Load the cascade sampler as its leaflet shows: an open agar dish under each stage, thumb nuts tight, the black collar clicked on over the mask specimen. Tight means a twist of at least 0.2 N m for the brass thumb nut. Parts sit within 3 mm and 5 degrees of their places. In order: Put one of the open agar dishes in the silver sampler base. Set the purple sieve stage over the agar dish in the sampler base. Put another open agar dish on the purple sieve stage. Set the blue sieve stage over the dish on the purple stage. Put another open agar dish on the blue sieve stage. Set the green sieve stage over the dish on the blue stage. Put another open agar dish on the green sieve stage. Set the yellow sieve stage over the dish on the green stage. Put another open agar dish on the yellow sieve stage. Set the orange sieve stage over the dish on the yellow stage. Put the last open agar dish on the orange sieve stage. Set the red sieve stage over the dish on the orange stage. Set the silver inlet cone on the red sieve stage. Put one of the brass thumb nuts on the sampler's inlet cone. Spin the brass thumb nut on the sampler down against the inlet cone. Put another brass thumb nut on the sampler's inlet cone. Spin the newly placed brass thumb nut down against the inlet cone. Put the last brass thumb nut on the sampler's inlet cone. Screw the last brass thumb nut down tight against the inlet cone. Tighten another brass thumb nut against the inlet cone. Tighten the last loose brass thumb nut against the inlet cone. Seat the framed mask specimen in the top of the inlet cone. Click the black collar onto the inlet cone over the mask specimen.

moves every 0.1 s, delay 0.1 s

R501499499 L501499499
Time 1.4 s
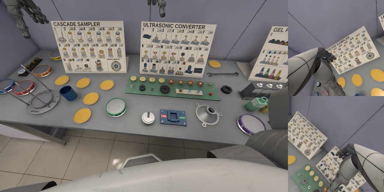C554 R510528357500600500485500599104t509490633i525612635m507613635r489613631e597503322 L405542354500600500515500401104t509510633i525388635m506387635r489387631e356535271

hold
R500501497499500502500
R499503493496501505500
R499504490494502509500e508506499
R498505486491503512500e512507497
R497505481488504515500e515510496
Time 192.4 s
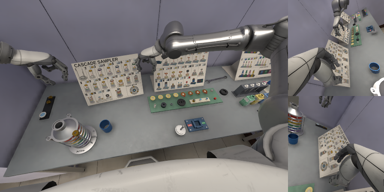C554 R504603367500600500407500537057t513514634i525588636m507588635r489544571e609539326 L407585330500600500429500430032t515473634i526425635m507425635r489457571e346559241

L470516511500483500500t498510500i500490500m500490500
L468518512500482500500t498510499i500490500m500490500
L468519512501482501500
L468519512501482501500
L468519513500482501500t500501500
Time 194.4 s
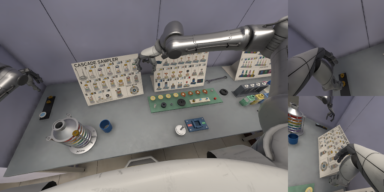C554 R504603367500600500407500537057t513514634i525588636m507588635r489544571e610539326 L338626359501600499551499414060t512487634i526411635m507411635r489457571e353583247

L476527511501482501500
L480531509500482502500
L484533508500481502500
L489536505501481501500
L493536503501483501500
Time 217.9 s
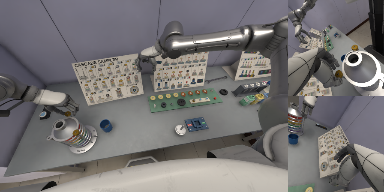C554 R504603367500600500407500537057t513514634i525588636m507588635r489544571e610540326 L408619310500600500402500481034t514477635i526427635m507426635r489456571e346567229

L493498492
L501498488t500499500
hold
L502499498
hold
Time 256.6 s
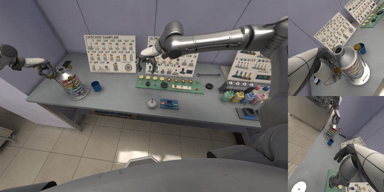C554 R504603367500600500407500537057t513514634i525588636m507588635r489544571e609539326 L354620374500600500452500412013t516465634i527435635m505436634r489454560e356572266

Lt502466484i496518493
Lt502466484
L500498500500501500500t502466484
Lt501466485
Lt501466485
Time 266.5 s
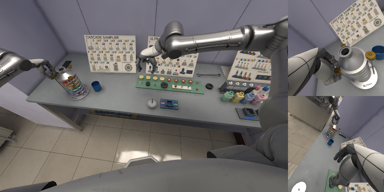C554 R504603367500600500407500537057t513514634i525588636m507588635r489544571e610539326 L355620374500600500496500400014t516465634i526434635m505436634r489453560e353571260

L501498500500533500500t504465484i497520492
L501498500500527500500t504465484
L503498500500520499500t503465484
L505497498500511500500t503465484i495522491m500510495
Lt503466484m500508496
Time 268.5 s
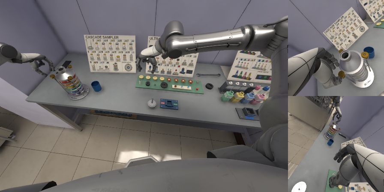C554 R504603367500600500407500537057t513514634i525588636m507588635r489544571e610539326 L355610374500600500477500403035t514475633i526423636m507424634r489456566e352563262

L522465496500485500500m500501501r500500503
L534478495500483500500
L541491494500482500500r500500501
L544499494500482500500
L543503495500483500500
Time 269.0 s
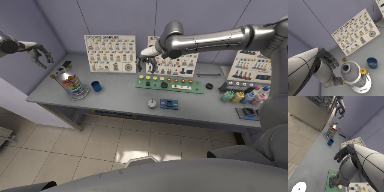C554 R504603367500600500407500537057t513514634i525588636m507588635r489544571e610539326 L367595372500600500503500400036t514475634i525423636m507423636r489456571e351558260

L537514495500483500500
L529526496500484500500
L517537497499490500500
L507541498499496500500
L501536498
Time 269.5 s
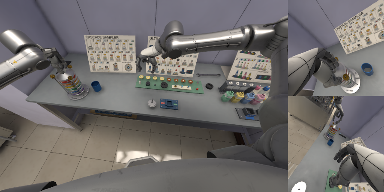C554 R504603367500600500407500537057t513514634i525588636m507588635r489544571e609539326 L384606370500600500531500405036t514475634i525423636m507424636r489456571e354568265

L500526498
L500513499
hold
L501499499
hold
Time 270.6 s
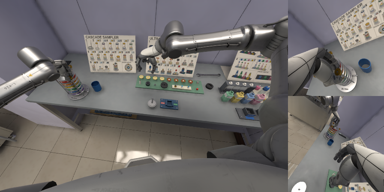C554 R504603367500600500407500537057t513514634i525588636m507588635r489544571e609539326 L384619370500600500531500405024t515470634i525430636m507429636r489456571e356575263

L500500499500501500500t500494498i500504498m499503498
L500501499500502500500t502480493i499510496m499510495r500500498
L500501499500505500500t504466486i497515494m499516492r500500497
L500500499500512500500t504463483i497517493m499517491r500500497
L500499499500520500500t504463483i497517493m499518491r500500497e495488496
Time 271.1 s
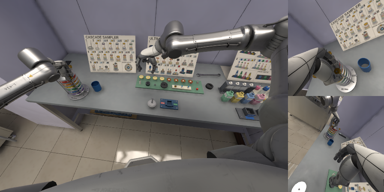C554 R504603367500600500407500537057t513514634i525588636m507588635r489544571e609539326 L384619370500600501529501404016t516466634i526435635m507433635r489456570e355575263

L500499500500531500500t504464484m499518492r500500497
L500499500500540500500t504465484r500500497
L499500500500544499500t504464484r500499497
L499500500500545499500t504464484
L499499500500545500500t504464484r500499497
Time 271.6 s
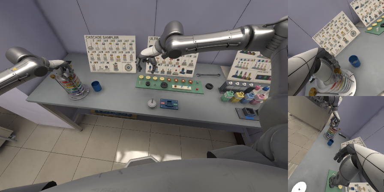C554 R504603367500600500407500537057t513514634i525588636m507588635r489544571e609539326 L384620370500600500477500403015t516465634i526435635m505434635r489456564e352566262

L500499500500545500500t504464484r500499498
L500499501500546499500t503464484
L500499501500546499500t503465484r500498499
L501499500500545499500t503465484i496518493
L501499500500544500500t503465484
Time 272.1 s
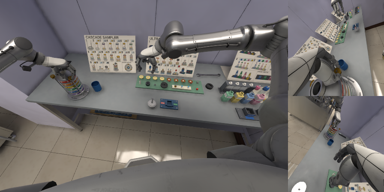C554 R504603367500600500407500537057t513514634i525588636m507588635r489544571e609539326 L384620370500600500409500457015t516465634i526435635m505434635r489454561e359566276

L501499500499537500500t503465484
L502499501499527501500t503465484
L502499501500515501500t503465484
Lt502465484
Lt502465484
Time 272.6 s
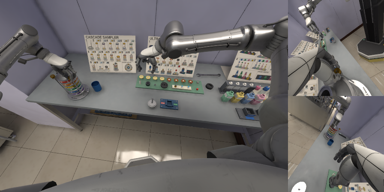C554 R504603367500600500407500537057t513514634i525588636m507588635r489544571e609539326 L384620370501600500401501511015t516465634i524434635m505433635r489453560e371565291

Lt502465484
Lt501473489i499515495m500514494
L502499500500497500500t500491497i500505498m500505498
L502498500500493500500t500501500i499500500m500499500
L502497500500488500500i499499500
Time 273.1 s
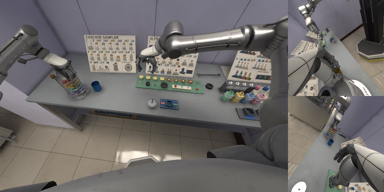C554 R504603367500600500407500537057t513514634i525588636m507588635r489544571e609539326 L384620370501600499401501511016t516466634i525434635m505433635r489453560e371565291

L501496500500484500500i499499500m500499500
L501496499501482500500t500499500i500499500m500499500e487498485
L501495499501481500500t500501500i500498500m500497500e487498483
L501496498500481500500t499505499i500494499m500494500r500501503
L501497498500481500500t499505499m501496500r500503506
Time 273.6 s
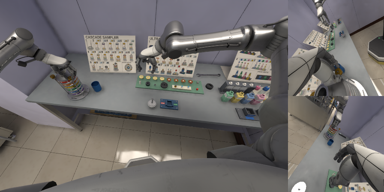C554 R504603366500600500407500537057t513514634i525588636m507588635r489544571e610539325 L384619370500600499402500478023t515469634i524430636m505430635r489453560e364565283

L501499499501480500500t499503500i501497500r500503507
L500499499501477500500m501499500r500502507
L501499498501469500500
L501499498501461500500r500500503
L501499498501457500500
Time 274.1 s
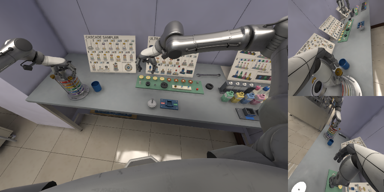C554 R504603366500600500407500537057t513514634i525588636m507588635r489544571e610539325 L384618370500600499423499436031t515473634i525426635m506426635r489457570e357565271

L501499498501456500500r500500501
L502499499501456500500
L502499499502458500500
L502500499502465500500
L501499499501475500500
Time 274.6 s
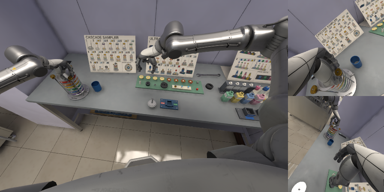C554 R504603367500600500407500537057t513514634i525588636m507588635r489544571e610539326 L384618370501600499485500401031t515473634i525426635m506426635r489457571e352565261

L501499500500486501500
L501499499500495501500
L500499499
hold
hold
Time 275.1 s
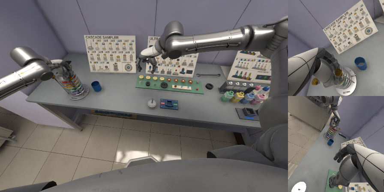C554 R504603367500600500407500537057t513514634i525588636m507588635r489544571e609539326 L384618370501600500509500400031t515473634i525426635m506426635r489457571e353569261

hold
L501502499t501497500i500503500m500503500
L501505499499500501500t501493500i500507500m500507500
L501504499t502490500i500510500m500510500
Lt500497499i500502499m500501499
L500503499t501487496i499504498m500504497r500499498
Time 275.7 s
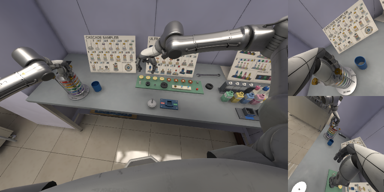C554 R504603367500600500407500537057t513514634i525588636m507588635r489544571e609539326 L384619371499600500508500400019t515468635i526433636m506433636r489457571e353569262

Lt503474490i498510496m500510495r500500497
Lt504465484i498515494m500515493r500500497
Lt503467485r500500497
Lt504466485i497516494m499515493r500500497
L500502500500501499500t504466485r500500497
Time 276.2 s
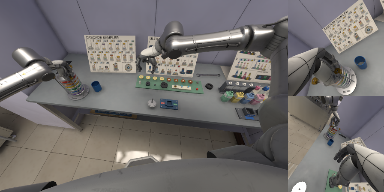C554 R504603367500600500407500537057t513514634i525588636m507588635r489544571e609539326 L384619370499600500509500400015t516465633i526434634m507434634r489457566e353569262

L500502500500502500500t504466485r500499497
L500502500500504500500t504466485m500514494r500499497
L500502500500511500500t504466485
L500502500500518500500t503466485r500499498
L500502500499528500500t503466485
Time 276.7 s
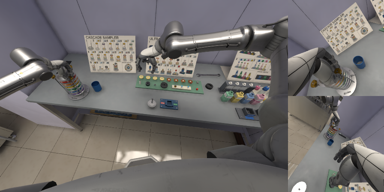C554 R504603367500600500407500537057t513514634i525588636m507588635r489544571e609540326 L384619371500600500497500400015t516466633i525434634m506434634r489456562e353568262

L500502500499536500500t503466485r500499499
L500502500500539500500t503466485r500498499
L499502500500540500500t503466485
L500502500500541499500t503466485
L500501500500541499500t503466485
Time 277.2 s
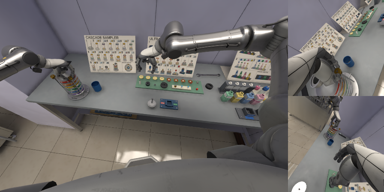C554 R504603367500600500407500537057t513514634i525588636m507588635r489544571e609540326 L384619371499600500437499422015t516465633i525434634m506434634r489453560e353562265

L500501500500541500500t503466485
L501502500500541500500t503466485
L501501500499541500500t503466485
L502501499499540500500t502467485i498518493
L502500497499533501500t502467485i498519493m499511495
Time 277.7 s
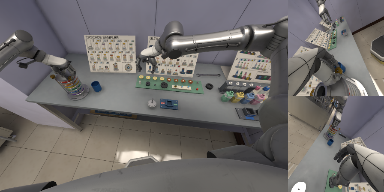C554 R504603367500600500407500537057t513514634i525588636m507588635r489544571e610539325 L384620371500600501401501484014t516464633i525432635m506437633r489453560e363565281

L502500496499524501500t502467485i498520493m499509496
L502500495499514501500t502467485
Lt502468485i498521492
Lt502467485m501507497
Lt502467485
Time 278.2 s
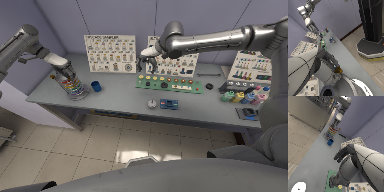C554 R504603366500600500407500537057t513514634i525588636m507588635r489544571e610539325 L384620370500600500401500512014t516464633i526431635m505438633r489453560e371564291

L501500496500501500500t501475490i498516495m501505498
L501499496500497500500t500491497i499505498m500502499
L501499496500493500500t500501500i499500500m499500500e497500496
L501498496500488500500i499499500m499500500e492499491
L501497496500484500500i499499500m500499500
L501496497500482500500t500500499i500499500
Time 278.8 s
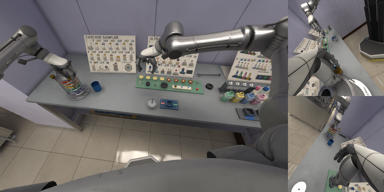C554 R504603366500600500407500537057t513514634i525588636m507588635r489544571e610539325 L384620370500600500400500502018t516467634i526430635m505437633r489453560e368564288

L501496498500481500500t500501499i500497500m500498499
L501496498501481500500t499505500i500496500m500494500r500501503
L501497498501481500500t499505501m501492501r500503506
L501498498501482499500i500499500m502493501r500503507
L501499499500481499500t500501501m501497501r500502507
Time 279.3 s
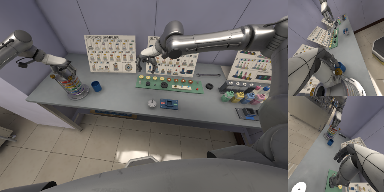C554 R504603366500600500407500537057t513514634i525588636m507588635r489544571e610539325 L384618370499600500405499468027t515471633i525426635m505430634r489455563e361564278

L500499499500475500500m501499501e489495482
L501500499500470500500r500500503
L501498498501473500500
L501498498501480500500r500500501
L501499499501489500500
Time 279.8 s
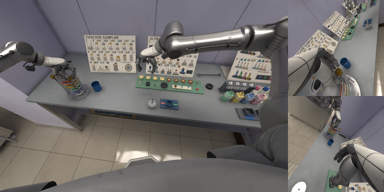C554 R504603366500600500407500537057t513514634i525588636m507588635r489544571e610539326 L384619370500600499429499430030t515473634i526426635m507426635r489456571e355561268

hold
hold
hold
L502501499501500500500t500498500i500501500m500502500
L502503499t501494500i500505500m500505500
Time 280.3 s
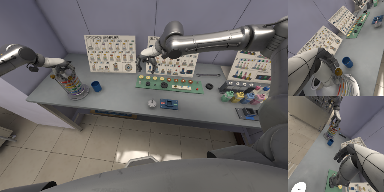C554 R504603367500600500407500537057t513514634i525588636m507588635r489544571e610539326 L384619370500600500436500423030t515473634i526426635m507426635r489457571e354561266

Lt501491500i500508500m500509500
Lt501495500i500510500m500505500
Lt500501500i500505500m500505500
Lt501492498i499503499m500503499
Lt503477492i498509496m499509495r500500498
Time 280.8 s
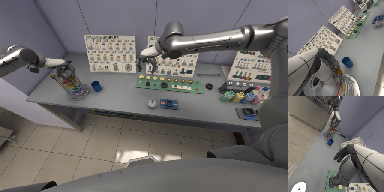C554 R504603367500600500407500537057t513514634i525588636m507588635r489544571e610539326 L384620370500600500436500423019t515468635i526433636m507433636r489457571e354562266

L501499498t504464485i497515494m499514493r500500497
Lt505461482i497517493m499515492r500500497
Lt503470488i498514495m500512495r500500497
Lt502474491i498513496m500510496r500500497
Lt503471489i498515495m499512495r500500497
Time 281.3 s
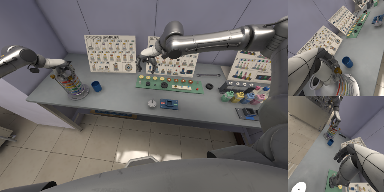C554 R504603367500600500407500537057t513514634i525588636m507588635r489544571e610539326 L384620370500600500436500423015t516466634i525433635m507435635r489456567e354562265

Lt503467486i497517494m499514494r500499497
Lt504464483i497519492m499515492r500499497
Lt504464483r500499497
L502499499500501500500t504464484r500499497
L502498499500502500500t504464484m499514493
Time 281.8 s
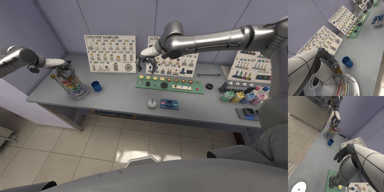C554 R504603366500600500407500537057t513514634i525588636m507588635r489544571e610539326 L384620370500600500436500423015t516465634i525433635m506436634r489455563e354562265

L502498499500504500500t504464484r500499499
L502499499500509500500t504464483m500514493r500499499
L502498499500515500500t503464483
L502498499500523500500t503464484
L502498499500529500500t503465484
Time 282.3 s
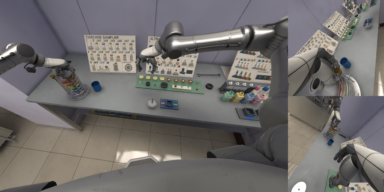C554 R504603367500600500407500537057t513514634i525588636m507588635r489544571e610539326 L384620370500600500423500436014t516465634i525432635m506436634r489454560e355563268

L502498499500533500500t503465484
L503498499500534500500t503465484
L503498499500534501500t503465484e526500539
L503498498500533501500t503465484
L503498498500528500500t503465484m500513494
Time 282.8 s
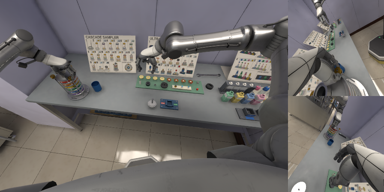C554 R504603366500600500407500537057t513514634i525588636m507588635r489544571e610539325 L384620370501600501401501489014t516465634i525432635m506438634r489454560e364565282

L503498496499521500500t502465484i497521492m500509495
L502497495499511501500t502465484m500506497
Lt502465484
Lt502465484
Lt502465484
Lt501473489i498516494m500504498
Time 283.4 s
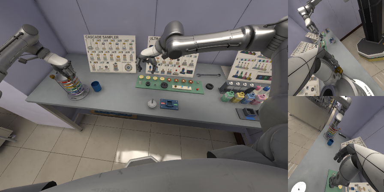C554 R504603366500600500407500537057t513514634i525588636m507588635r489544571e610539324 L384620370501600501401501513011t516464634i525432635m507441633r489454560e371564291

L501497495500497501500t500491497i499506498m500501499
L501497495500492501500t500501500i500499500m500499500
L501496495500487500500
L501496495500484500500i500499500m500499500e489499487
L500495495500482500500t500499500i500499500e487496485
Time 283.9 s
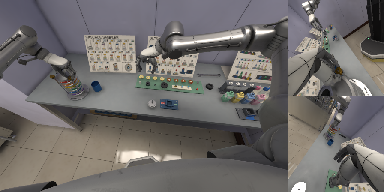C554 R504603366500600500407500537057t513514634i525588636m507588635r489544571e610539325 L385620370500600501400500499016t516468634i525431635m506439634r489454560e368564288

L501493496500482500500t500501499i500497500m500498499e489499486
L501484496500488500500t499504499i500493500m501491499r500501503e493497492
L500474497t499508499i500491500m501486500r500502506e497490498
L500466499500496500500t499507500i500494500r500502508e498484501
L501464500500494500500t499503500i500498500m500494501r500502507
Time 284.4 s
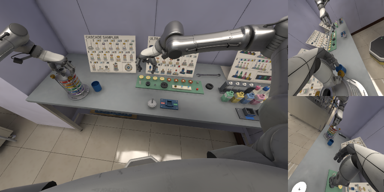C554 R504603366500600500407500537057t513514634i525588636m507588635r489544571e610539326 L384612370500600501402500479034t515474633i525422635m507426634r489455564e362561281

L501472500500489500500t500500501i500501500m500499501r500501505
L501480499500484499500i500502500
L500485499500481499500
L500485499501481500500r500500501
L500485500501481500500
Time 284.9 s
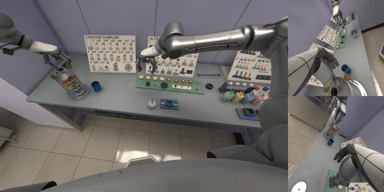C554 R504603366500600500407500537057t513514634i525588636m507588635r489544571e610539325 L384600370500600500410500457036t514476634i525423635m507423635r489457571e358554275

L500486501500481500500
L500486502500481500500
L500486503501481500500
L499486503501482500500
L499486503500482500500e498490498
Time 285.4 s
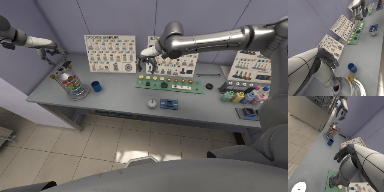C554 R504603367500600500407500537057t513514634i525588636m507588635r489544571e610539326 L384593372500600500430500428036t514475634i525423635m507423635r489457571e354550269

L499487505500481500500e499491500
L499487506501481500500e500492499
L498489507501481500500e501497503
L497490508500482500500e503498506
L497490509500482500500
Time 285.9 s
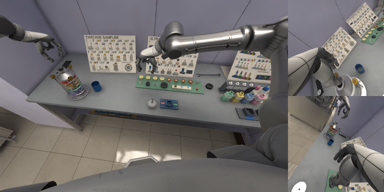C554 R504603367500600500407500537057t513514634i525588636m507588635r489544571e609540326 L382587376500600500462500408036t514475634i525423635m507423635r489457571e353546267

L496492510501481501500
L496493511501481501500
L496496510500481501500
L497497511500481500500
L497498512501481500500
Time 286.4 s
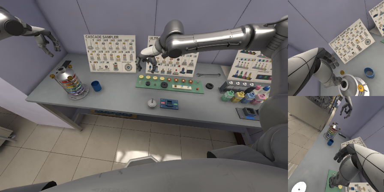C554 R504602367500600500407500537057t513514634i525588636m507588635r489544571e610539326 L379583382500600500496500400036t514475634i525423635m507423635r489457571e355544271

L496500512500482501500
L496501511500482501500
L496502511500481501500
L496503510500481501500
L497505510500481501500
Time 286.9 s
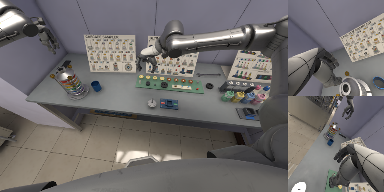C554 R504603366500600500407500537057t513514634i525588636m507588635r489544571e610539325 L377583388500600500527500404036t514475634i525423635m507423635r489457571e359546278

L497506509500481501500
L497508509500481501500
L497509508500482501500
L498510506500482500500
L498510505500481500500e516505519
